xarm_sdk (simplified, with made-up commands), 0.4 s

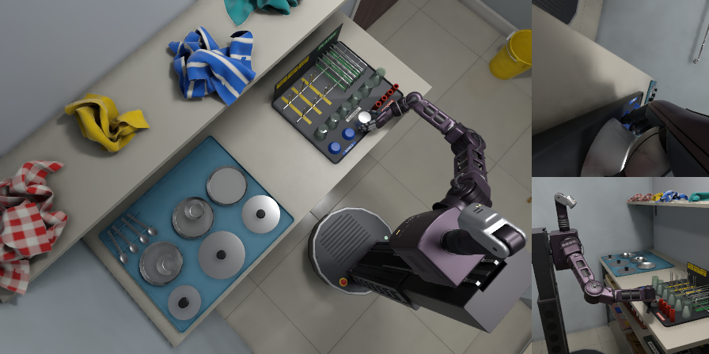R 483 -306 29, 76 31 -57, -42 90 -8, 68, tips 12 2 104, 18 90 104, 2 74 105, -10 90 102, -23 87 86. Base. Camera 394 373 1290, 15 -15 -98, -68 -73 0
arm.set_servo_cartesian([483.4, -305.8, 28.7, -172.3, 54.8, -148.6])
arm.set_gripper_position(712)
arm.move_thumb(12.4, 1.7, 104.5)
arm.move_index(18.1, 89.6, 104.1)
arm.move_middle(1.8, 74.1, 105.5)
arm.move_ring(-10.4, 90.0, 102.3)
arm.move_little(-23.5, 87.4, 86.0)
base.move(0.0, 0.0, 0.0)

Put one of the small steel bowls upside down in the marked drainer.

arm.set_servo_cartesian([483.6, -306.0, 28.4, -172.5, 54.7, -148.8])
arm.set_gripper_position(748)
arm.move_thumb(12.3, -2.0, 104.4)
arm.move_index(18.2, 89.5, 104.2)
arm.move_middle(1.9, 77.4, 105.4)
arm.move_ring(-10.5, 90.2, 102.4)
arm.move_little(-23.5, 88.3, 85.9)
base.move(-0.1, 0.0, 0.0)
